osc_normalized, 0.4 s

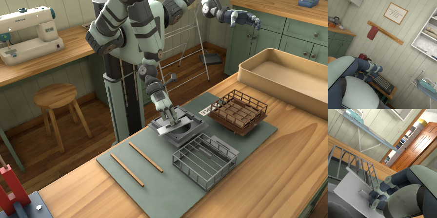R 483 -258 113, 43 0 -90, 75 -56 36, 0, tips 13 33 104, 21 44 105, 5 46 105, -8 36 47. L 513 128 352, 70 -71 -12, -71 -70 -5, 81, tips 13 10 103, 18 -89 104, 3 -89 105, -11 -90 102. Base. Camera 928 -780 705, -54 58 -61, 75 66 -3

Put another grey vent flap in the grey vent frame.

[-0.082, 0.228, -0.036, 0.003, 0.397, 0.434, 1.00, 0.000, 0.000, 0.000, 0.000, 0.000, 0.000, 0.000, 0.000, 0.000, 0.000, 0.000, 0.000, -0.001, -0.009, 0.001, 0.000, 0.000, 0.000, -1.00, 0.000, 0.000, 0.000, 0.000, 0.000, 0.000, 0.000, 0.000, 0.000, 0.000, 0.000, 0.000, 0.000, 0.000, 0.000]
